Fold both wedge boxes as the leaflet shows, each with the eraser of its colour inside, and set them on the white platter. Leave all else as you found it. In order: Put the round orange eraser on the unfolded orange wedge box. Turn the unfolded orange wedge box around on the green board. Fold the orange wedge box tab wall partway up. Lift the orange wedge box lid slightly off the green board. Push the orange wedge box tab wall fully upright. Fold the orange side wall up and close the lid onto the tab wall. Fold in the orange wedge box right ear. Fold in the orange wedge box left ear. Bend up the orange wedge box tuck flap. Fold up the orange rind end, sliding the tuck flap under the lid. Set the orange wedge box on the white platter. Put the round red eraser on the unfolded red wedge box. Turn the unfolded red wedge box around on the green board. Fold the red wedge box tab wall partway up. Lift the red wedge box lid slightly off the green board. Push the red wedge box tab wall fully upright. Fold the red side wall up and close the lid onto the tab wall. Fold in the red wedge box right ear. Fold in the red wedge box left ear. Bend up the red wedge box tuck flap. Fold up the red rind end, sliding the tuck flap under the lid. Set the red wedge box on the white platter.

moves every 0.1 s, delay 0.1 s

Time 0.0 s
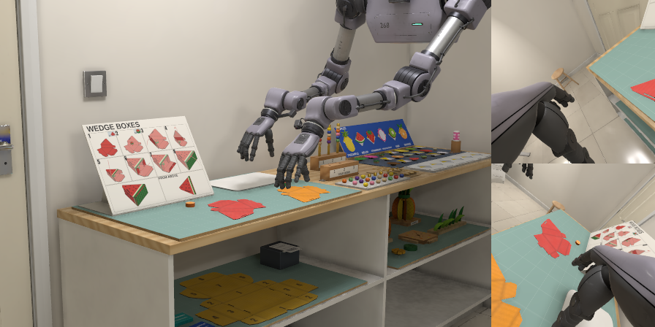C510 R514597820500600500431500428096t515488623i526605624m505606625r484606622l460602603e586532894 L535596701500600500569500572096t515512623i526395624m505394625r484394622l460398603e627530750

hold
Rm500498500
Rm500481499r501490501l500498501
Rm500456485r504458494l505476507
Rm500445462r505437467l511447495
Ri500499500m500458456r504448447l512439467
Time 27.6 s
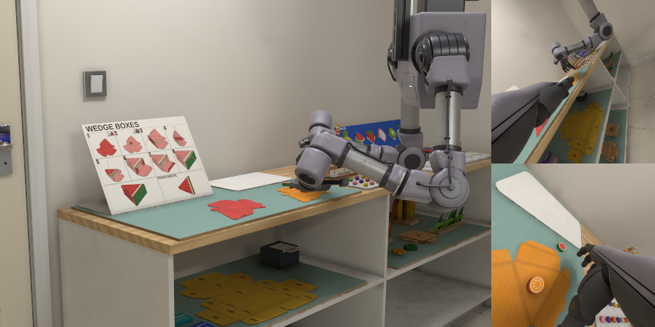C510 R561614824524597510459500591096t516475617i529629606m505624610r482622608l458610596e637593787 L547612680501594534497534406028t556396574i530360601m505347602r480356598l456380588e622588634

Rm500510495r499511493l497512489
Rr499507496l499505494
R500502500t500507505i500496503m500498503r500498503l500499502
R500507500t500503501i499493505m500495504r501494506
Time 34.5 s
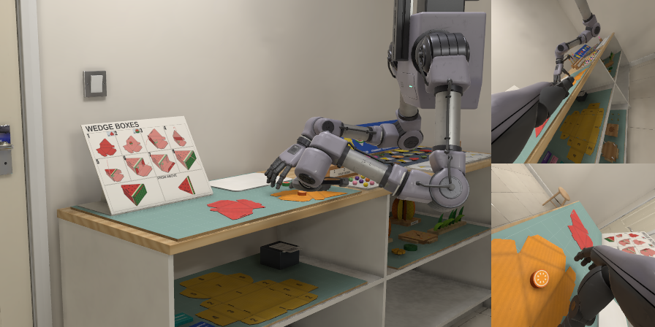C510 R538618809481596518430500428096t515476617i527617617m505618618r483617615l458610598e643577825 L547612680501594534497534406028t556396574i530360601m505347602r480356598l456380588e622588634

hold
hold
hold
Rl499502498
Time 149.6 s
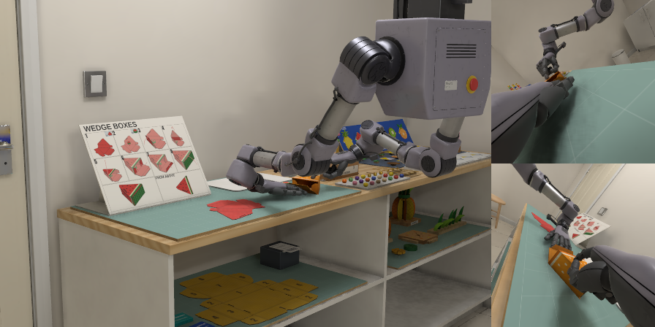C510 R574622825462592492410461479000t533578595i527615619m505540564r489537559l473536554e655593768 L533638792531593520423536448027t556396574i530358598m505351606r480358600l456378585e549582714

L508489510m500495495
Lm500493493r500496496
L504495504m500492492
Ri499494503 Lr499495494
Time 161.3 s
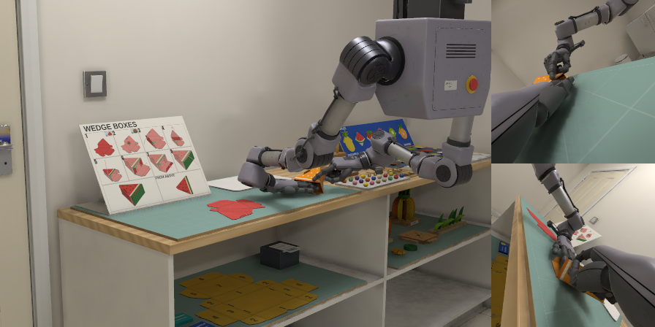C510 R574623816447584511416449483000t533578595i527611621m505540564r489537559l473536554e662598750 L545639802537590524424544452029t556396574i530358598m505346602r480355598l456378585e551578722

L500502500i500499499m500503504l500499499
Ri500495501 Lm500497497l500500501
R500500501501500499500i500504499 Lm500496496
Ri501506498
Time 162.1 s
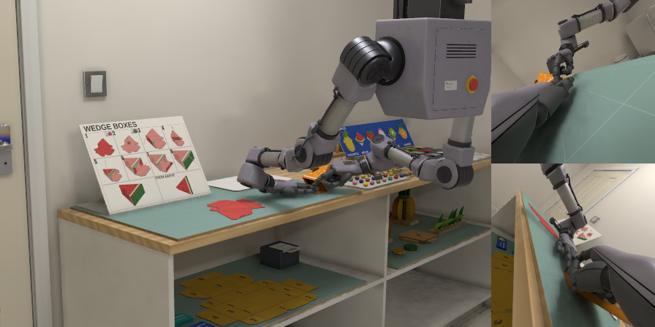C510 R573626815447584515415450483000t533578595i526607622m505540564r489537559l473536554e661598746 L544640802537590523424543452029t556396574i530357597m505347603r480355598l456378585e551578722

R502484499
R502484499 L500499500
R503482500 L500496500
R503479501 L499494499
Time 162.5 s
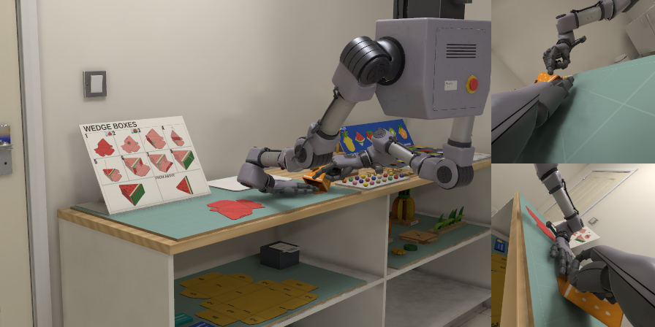C510 R574620814447584515415450483000t533578595i526610621m505540564r489537559l473536554e661598745 L544640802537590523424543452029t556396574i530357597m505347603r480355598l456378585e551578722

R503479502 L499493499
R503483502 L499493499
R501490501 L499492498
L497490496
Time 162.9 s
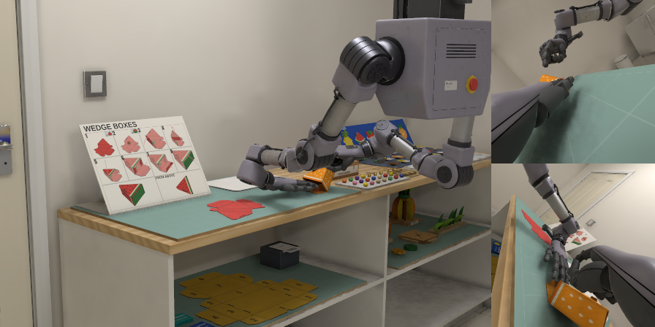C510 R575612815448584515415450483000t533578595i526610621m505540564r489537559l473536554e662598747 L544637801537590523424543452029t556396574i530357597m505347603r480355598l456378585e552579721

L495488494
R501501502499500500500 L494487492
R505502509497501498500 L494487492
R509503516495501496500 L493489490
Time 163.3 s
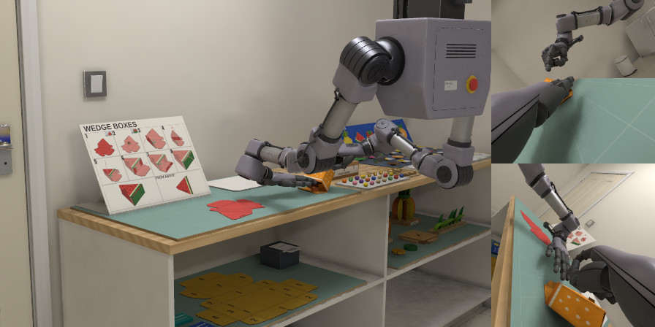C510 R576611815448584514415450483000t533578595i526610621m505540564r489537559l473536554e662598749 L542631798536590523424543452029t556396574i530357597m505347603r480355598l456378585e552582717

R511504522493501493500 L491492485
R512504525491502492500 L490494480
R513504526491502492500 L489496479
R513504524491502492500 L492497483
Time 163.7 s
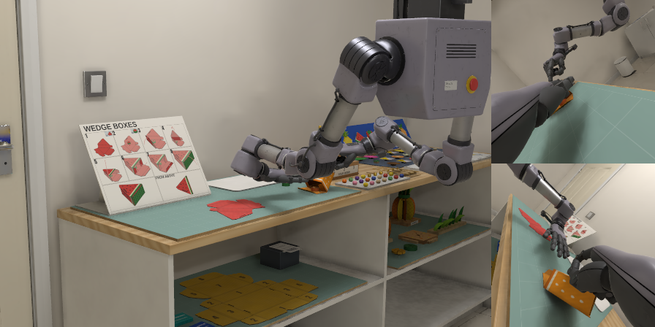C510 R580613825457590506410457490000t533578595i526610621m505540564r489537559l473536554e665595762 L538628792536590523424543452029t556396574i530357597m505347603r480355598l456378585e551585710

R511503521493502494500 L496499492
R508501516495501496500
hold
R501500502499500499500
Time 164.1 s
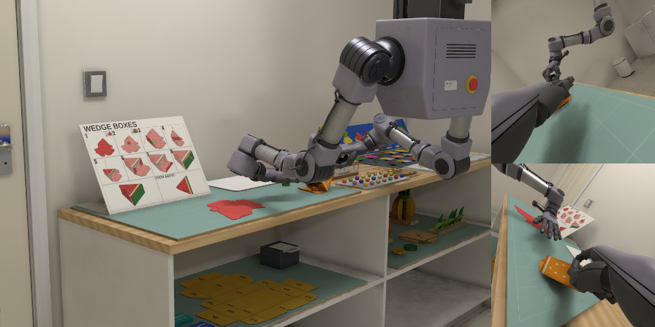C510 R585614832463593499407463495000t533578595i526610621m505540564r489537559l473536554e666593769 L536627788537590523424543452029t556396574i530357597m505347603r480355598l456378585e550586708

hold
hold
R498495500 L502504508500499501500
R496490499501501500500 L504508516500498502500
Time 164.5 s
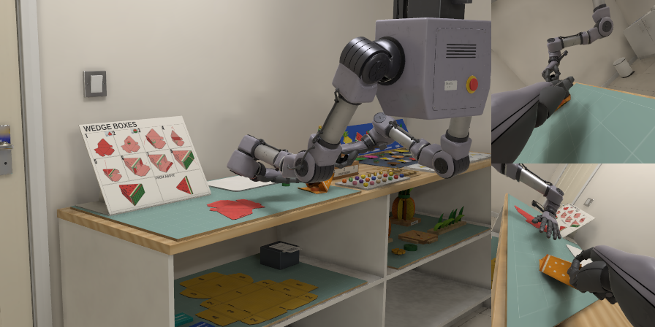C510 R585614832464593498407464496000t533578595i526610621m505540564r489537559l473536554e666593770 L536628788537590523424543452029t556396574i530357597m505347603r480355598l456378585e550586708

R495487499 L506511523500497504500
R496488499 L506512525500497504500
R498493499 L506513522500498504500
R499497500 L506513519500498503500
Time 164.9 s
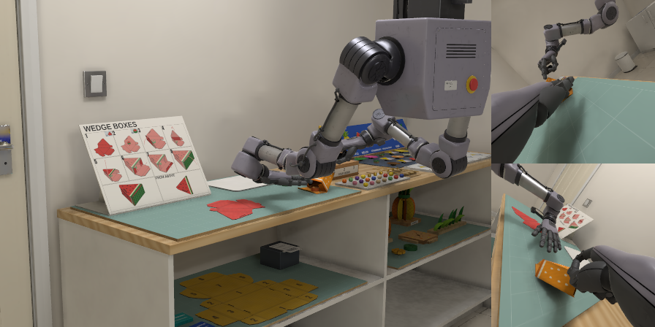C510 R583609832464593499407464496000t533578595i526610621m505540564r489537559l473536554e664593770 L538632797532592524424540449029t556396574i530357597m505347603r480355598l456378585e552583715

L506513512500499502500
L505513506
L504512503
L503510502
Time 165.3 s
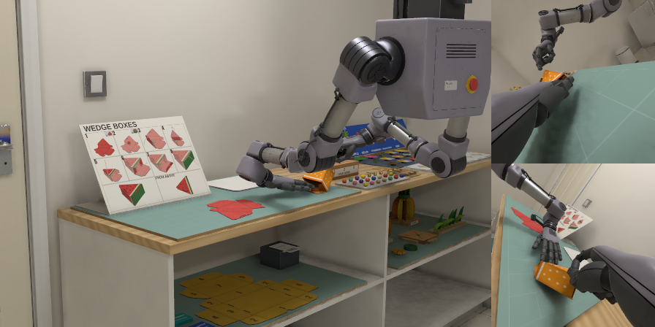C510 R583609832464593499407464496000t533578595i526610621m505540564r489537559l473536554e663593770 L541638802529593524423538448029t556396574i530357597m505347603r480355598l456378585e553580721

L502509501
R499500499 L501508500500499500500
R494501496500498500500 L498506493500497501500i500501501m500501501
R490501493500496500500 L497504486499494501500
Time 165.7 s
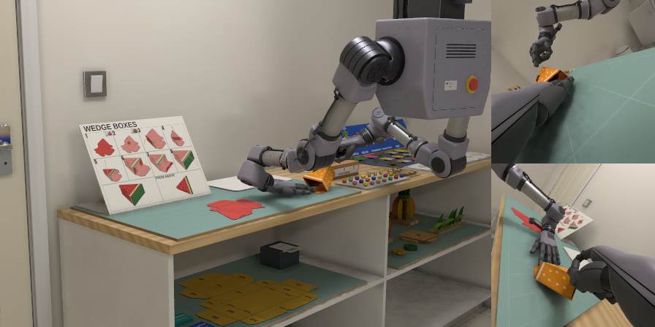C510 R583609832464593499407464496000t533578595i526610621m505540564r489537559l473536554e662593769 L541641803530592525424539448031t556396574i530355595m505344599r480355597l456378585e553580720

R486501490500494500500 L496503480499492501500i500502503m500503503
R485501490500494500500 L495502478499491500500i500503503m500503504
R485501490500494499500 L495502477499491500500m500503504
R486501490500495499500 L495501478499491501500m500504504
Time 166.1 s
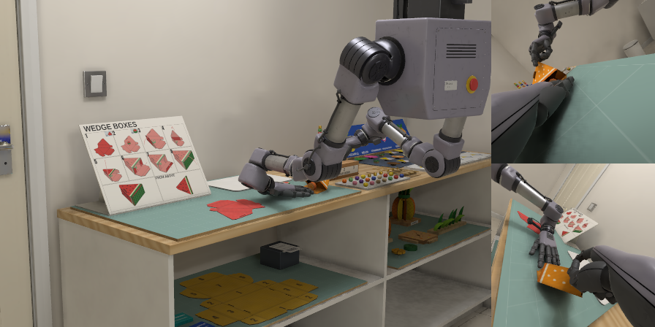C510 R578609828464593496407464489000t533578595i526610621m505540564r489537559l473536554e657593769 L540642797527592528430538440031t556396574i530356596m505345600r480355597l456378585e557587711

R485501490500494500500 L496501478500491501500i500502502m500503503
R485502490500494500500 L496501478500491500500i500502503m500503503
R485501490500494500500 L496502478499491500500i500503503
R485501490500494500500 L496501479499491500500i500502503
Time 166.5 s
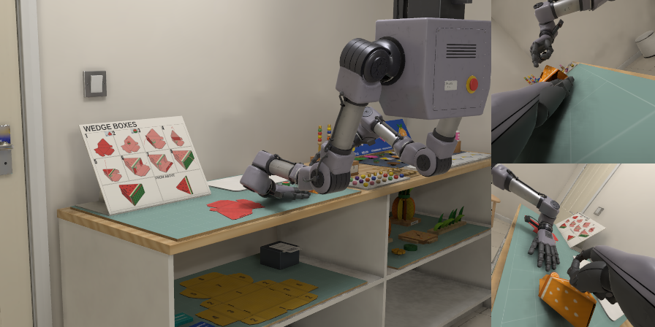C510 R572610824465594493408465482000t533578595i526610621m505540564r489537559l473536554e650592767 L538641788523592531438538432029t556396574i530357596m505347602r480355598l456378585e561593699

R486501491500494500500 L496502480499491501500
R487501491500495500500 L497501483499492501500
R492500495 L498497489i500502502
L499494494
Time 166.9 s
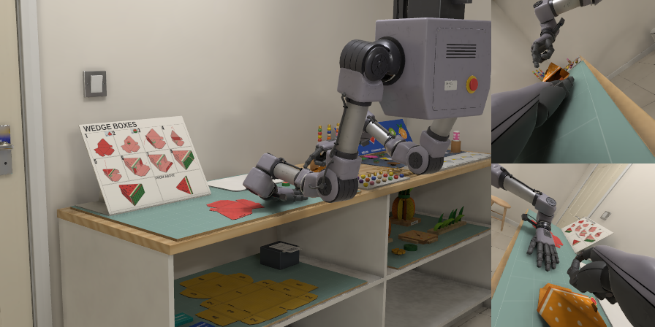C510 R565610819466594490410465474000t533578595i526610621m505540564r489537559l473536554e643590766 L537641780518592533448538424029t556396574i530357597m505347602r480355598l456378585e565596688

R500500500 L498491497
L497490499500502500500i500499499m500499499
L493490498500506499500m500498498
L488490498499509499500i500499498
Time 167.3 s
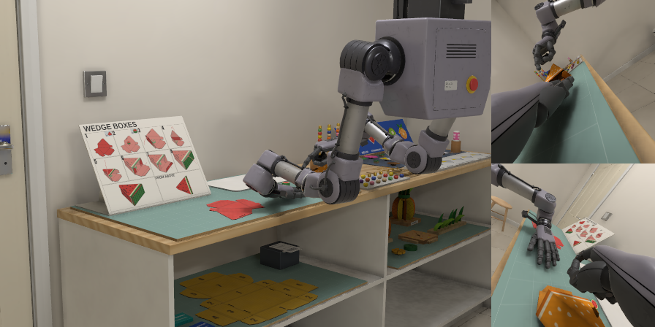C510 R565610819466594490410465474000t533578595i526610621m505540564r489537559l473536554e643590766 L536638779519593533446538425028t556396574i530358598m505348604r480355598l456378585e563596687

L484488498499512499500
L483488498499514499500
L485489498499512498500
L489492499499509499500
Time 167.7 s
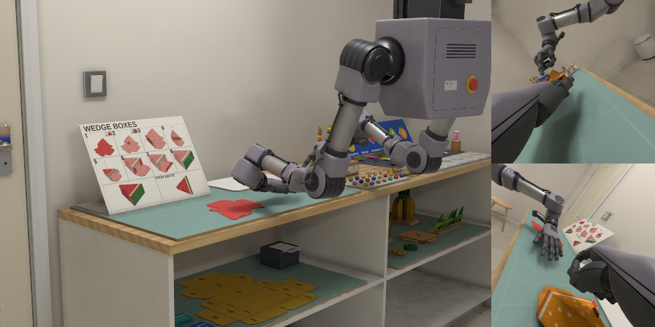C510 R565610819466594490410465474000t533578595i526610621m505540564r489537559l473536554e643590766 L530634778525593528436537433029t556396574i530357597m505347602r480355598l456378585e554593691

L495496499
hold
hold
hold
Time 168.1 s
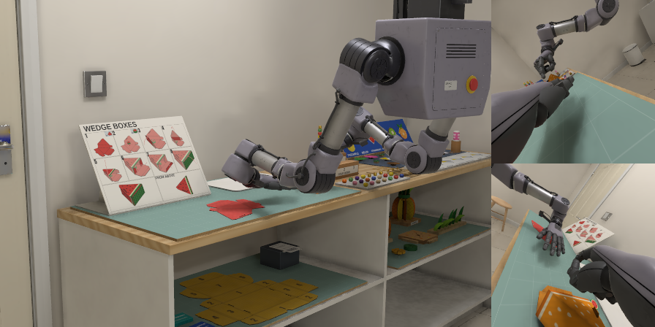C510 R565610819466594490410465474000t533578595i526610621m505540564r489537559l473536554e643590766 L528631777528593526431538438029t556396574i530357597m505347602r480355598l456378585e549591694

hold
hold
hold
L501500500
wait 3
B501502496
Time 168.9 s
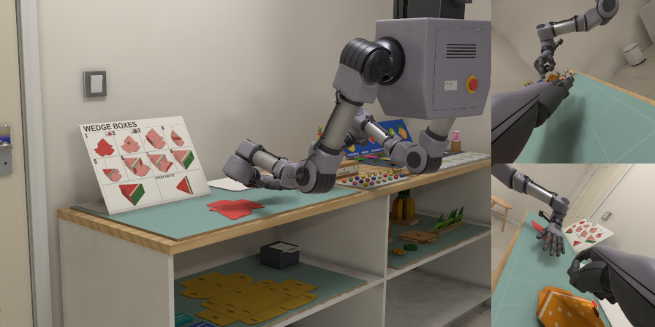C510 R565610819466594490410465474000t533578595i526610621m505540564r489537559l473536554e643590766 L528631777527593526431538438029t556396574i530357597m505347602r480355598l456378585e549591694

B504509483
B508519465
B511528449
B514534438
